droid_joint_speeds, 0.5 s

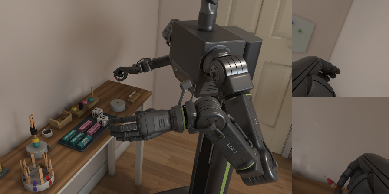R joints -54 30 40 90 -28 18 113, 244 -592 83, 65 16 -75, 60 -71 37, 0, tips 15 29 91, 16 46 92, 5 36 61, -8 34 54, -18 33 48. L joints -5 45 42 130 74 -61 62, 450 348 451, 54 -76 -37, -84 -51 -17, 81, tips 13 10 103, 18 -89 104, 3 -89 105, -11 -90 102, -24 -88 86. Torso joints 799. Base. Camera 614 921 853, -30 -81 -49, -95 32 5

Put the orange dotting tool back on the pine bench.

[-0.41, 0.82, -0.34, 0.04, 0.16, -0.72, 0.16, 1.00, 0.000, 0.000, 0.000, 0.000, 0.000, 0.000, 0.000, 0.000, 0.000, 0.000, 0.000, 0.000, 0.000, 0.000, 0.000, 0.00, 0.00, 0.00, 0.00, 0.00, 0.00, 0.00, 0.00, 0.000, 0.000, 0.000, 0.000, 0.000, 0.000, 0.000, 0.000, 0.000, 0.000, 0.000, 0.000, 0.000, 0.000, 0.000, 0.001, 0.000, 0.000, 0.000]
